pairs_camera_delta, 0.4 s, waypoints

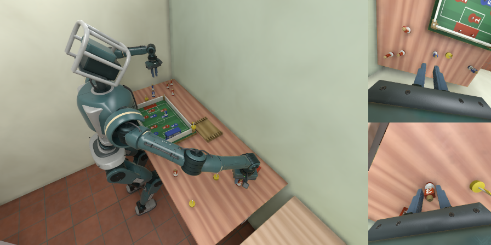R 306 324 932, -1 70 72, -100 -7 5, 33. L -238 -384 1374, 0 70 71, -81 42 -42, 19. Base. Camera 925, 1 -70 -72

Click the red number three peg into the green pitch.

R: position x=+0 y=+0 z=-1 rotation rx=-0.1 ry=-0.3 rz=+0.0 grip=-33 | L: position x=-1 y=+0 z=+0 | base forward=+0 left=-1 turn_left=+0.0
